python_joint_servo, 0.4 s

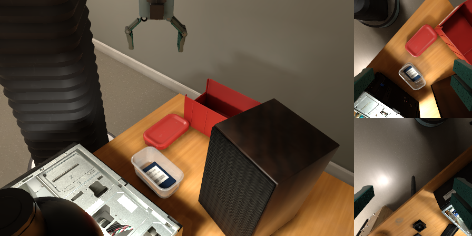R joints 70 0 45 0 -115 0, 553 -212 386, 0 0 -100, 0 100 0, 120. L joints -38 127 109 112 -42 23, 337 405 338, 0 0 -100, 0 100 0, 120. Torso joints 488. Camera 1045 375 718, -74 11 -67, 9 99 5
right.servo_j([1.216, 0.000, 0.793, -0.001, -2.010, 0.000])
right.gripper.move(0.120)
left.servo_j([-0.667, 2.219, 1.901, 1.947, -0.739, 0.394])
left.gripper.move(0.120)
torso.move(0.488)

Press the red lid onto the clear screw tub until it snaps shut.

right.servo_j([1.215, -0.002, 0.796, -0.001, -2.011, 0.001])
left.servo_j([-0.640, 2.171, 1.892, 1.908, -0.776, 0.446])
